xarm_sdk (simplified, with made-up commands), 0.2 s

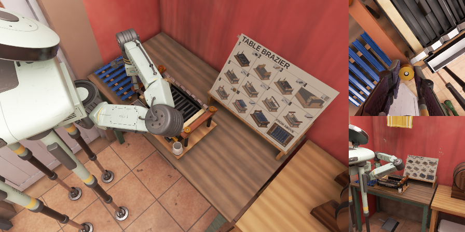R 461 99 167, 0 0 -100, -37 -93 0, 25. Base. Camera 281 -621 1022, 25 48 -84, 89 -46 0
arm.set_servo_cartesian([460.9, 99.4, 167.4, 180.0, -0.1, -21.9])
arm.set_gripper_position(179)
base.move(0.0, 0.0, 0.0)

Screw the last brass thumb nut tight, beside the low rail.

arm.set_servo_cartesian([461.4, 100.3, 167.4, 180.0, -0.1, -49.9])
arm.set_gripper_position(147)
base.move(0.0, -0.1, 0.0)
